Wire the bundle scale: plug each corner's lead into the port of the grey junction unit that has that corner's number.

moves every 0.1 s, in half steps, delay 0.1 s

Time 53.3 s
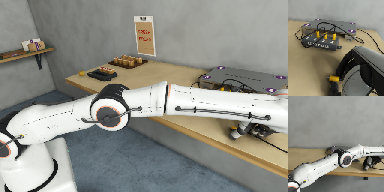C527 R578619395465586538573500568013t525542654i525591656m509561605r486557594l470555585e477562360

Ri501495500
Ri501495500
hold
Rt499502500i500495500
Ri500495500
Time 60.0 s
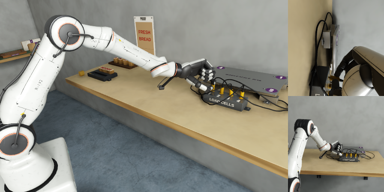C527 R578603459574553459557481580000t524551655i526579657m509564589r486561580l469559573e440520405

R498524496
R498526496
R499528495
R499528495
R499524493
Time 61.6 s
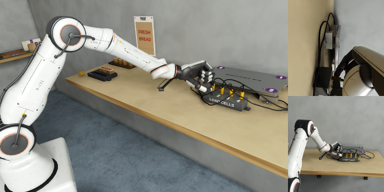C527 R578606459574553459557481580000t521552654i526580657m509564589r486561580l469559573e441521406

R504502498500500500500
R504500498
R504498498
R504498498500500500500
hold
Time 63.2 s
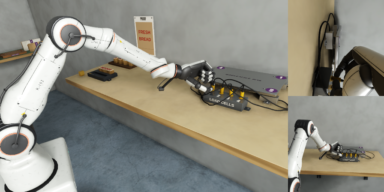C527 R578605460574553459557482580000t522551656i526579658m509563594r486559583l469558576e441520406

Rt498471509i495531508m500500504r500499503
Rt499484504i498514502m499500506r500500503l500500503
Rt502491502i500502500l500499504
R497500498m500500504r500500503
R487494502t502496501r500500503
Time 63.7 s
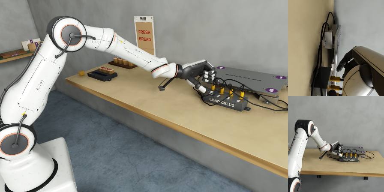C527 R579605459574553459558482580037t518526666i521609667m509561604r486557590l470556583e441521406

R475482511t502497500i500499500r500500503
R456464525t503498500
R442444536t502501500
R437426542t501503500
R441414542
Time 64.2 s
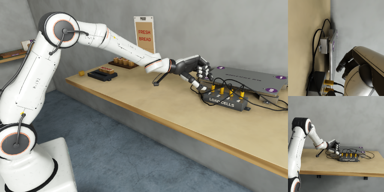C527 R571598465574553459557481580040t521523666i521607667m509562605r486557594l469555584e435516406

R451402534
R460394521
R461394503
R461412487
R468442479
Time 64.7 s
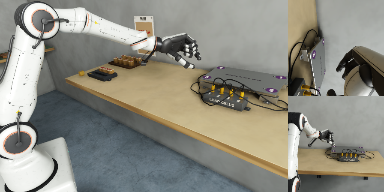C527 R558573472574553459557482580037t521526666i521607667m509562605r486557594l469555584e422508401

R478470478
R488490484
hold
hold
hold
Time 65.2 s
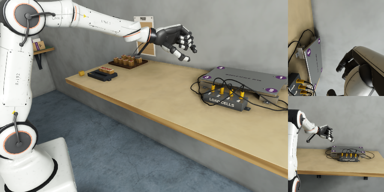C527 R553565469574553459557482580037t521526666i521607667m509562605r486557594l469555584e417505396

hold
hold
hold
hold
hold
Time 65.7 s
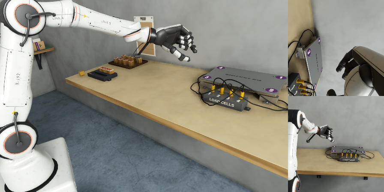C527 R553565469574553459558482580037t521526666i521607667m509562605r486557594l469555584e417505396

hold
hold
hold
hold
hold
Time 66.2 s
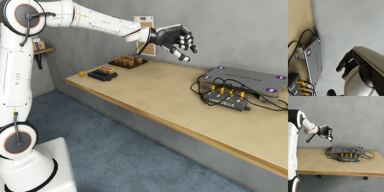C527 R553565469574553459558482580037t521526666i521607667m509562605r486557594l469555584e417505396

done
